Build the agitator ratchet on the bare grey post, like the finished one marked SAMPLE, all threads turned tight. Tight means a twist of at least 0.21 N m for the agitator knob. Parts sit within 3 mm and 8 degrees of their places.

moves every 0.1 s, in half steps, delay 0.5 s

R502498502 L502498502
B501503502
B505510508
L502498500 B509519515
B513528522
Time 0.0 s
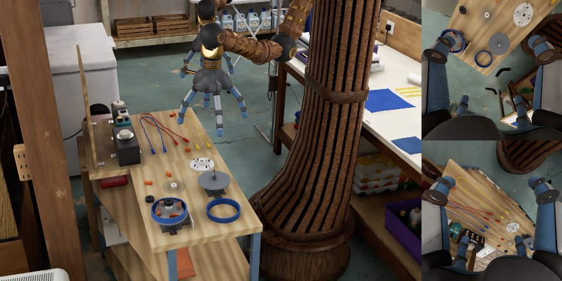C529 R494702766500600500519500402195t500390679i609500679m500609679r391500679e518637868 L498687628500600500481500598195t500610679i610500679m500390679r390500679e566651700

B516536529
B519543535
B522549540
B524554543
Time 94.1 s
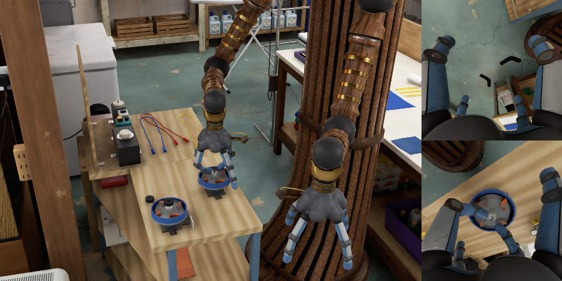C529 R500748640500600500415500447029t500476662i631500669m499525662r368500669e505687744 L569727515500600500443500582195t500610679i610500679m500390679r390500679e602691607

hold
Rt500500501m500501501
Rt500490508i495500504m500511508r503500502
Rt500466518i484500512m500537519r513500510
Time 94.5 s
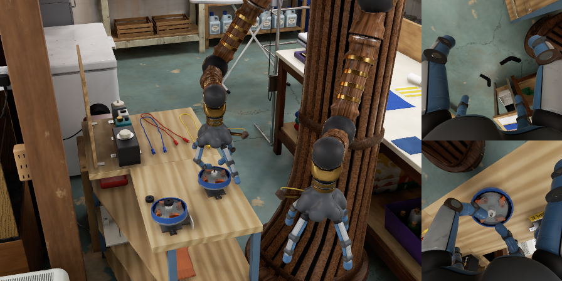C529 R500744640500600500415500447030t500475662i645500659m500524662r355500658e503686743 L569727515500600500443500582195t500610679i610500679m500390679r390500679e602691607

Rt500435518i472500517m500564518r522500513
Rt500433508i470500516m500566509r526500513
Rt500454499m500552498r520500508
Rt500475496
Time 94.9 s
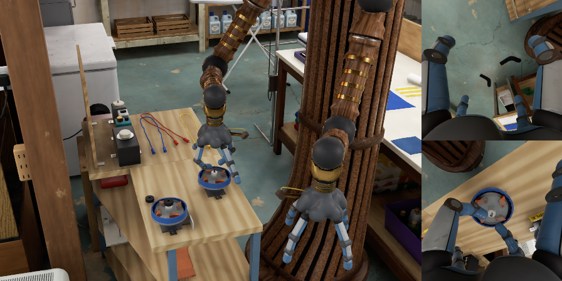C529 R500744640500600500415500447031t500475663i646500658m500525663r357500661e503686743 L569727515500600500443500582195t500610679i610500679m500390679r390500679e602691607

hold
hold
R498486504500496500500t500506500i496500501m500498500r504500501
R492476501500490500500t500513500i490500501m500492500r509500501
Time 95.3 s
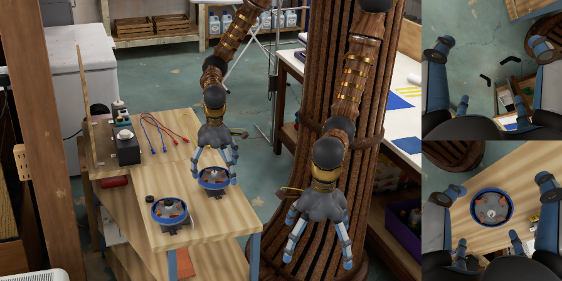C529 R500744640500600500415500447165t500406682i616500676m500591683r384500677e503686743 L569727515500600500443500582195t500610679i610500679m500390679r390500679e602691607

R478482496500476500500t500511499i487500500m500489499r513500500
R464496493500460500500t500508499i488500500m500490500r511500500
R457502490500450500500t500505499i489500499m500489499r510500499e445460489
R457504490500448500500t500505500i488500500m500488500r511500500e445456489
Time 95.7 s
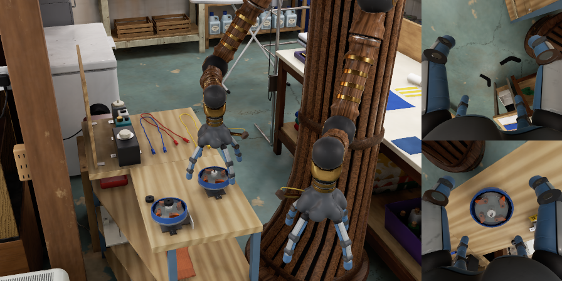C529 R500744640500600500416500446195t500390679i611500678m500609679r390500678e503686743 L569727515500600500443500582195t500610679i610500679m500390679r390500679e602691607

R457504490498450500500t500505500i488500500m500488500r511500500e451458490
R457504490498450500500t500506500i487500500m500488500r512500500
R456502492500450500500t500507500i488500500m500488500r512500500
R456502492500450500500t500508500i488500500m500488500r512500500
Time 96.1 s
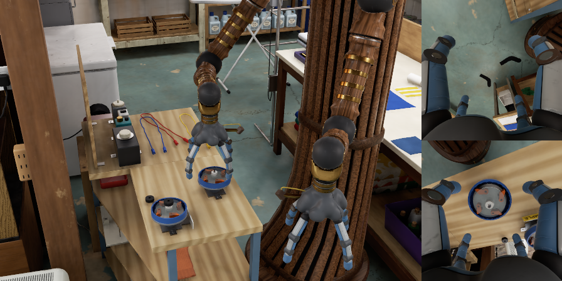C529 R494742638500600500431500428174t500404679i596500679m500597679r404500679e496682742 L569727515500600500443500582195t500610679i610500679m500390679r390500679e602691607

R457504490498450500500t500509500i488500500m500488500r512500500
R459504491498450498500t500509500i488500500m500488500r512500500
R459504491500450500500t500509500i488500500m500488500r512500500
R457504490500450500500t500509500i488500500m500488500r512500500e470460479
